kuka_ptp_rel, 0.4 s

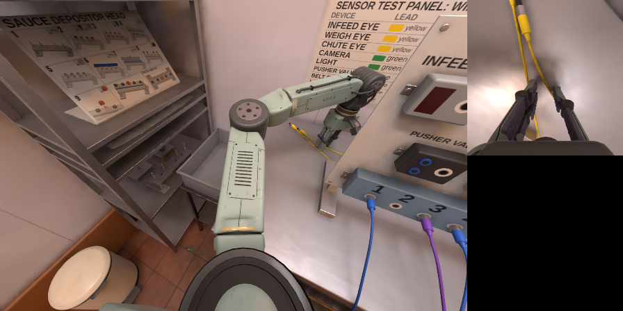R joints -11 104 86 75 -99 -98 -88, 771 -266 902, 7 3 -100, 40 -92 0, 29. Torso joints 581. Base. Head 10 45. Camera 236 14 1313, 70 12 -71, 17 -99 0

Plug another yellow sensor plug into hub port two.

PTP_REL {A1 -0.25, A2 0.98, A3 1.69, A4 -0.01, A5 2.81, A6 2.20, A7 4.34}
GRIP(28.9)
SET_torso({t1 1.3})
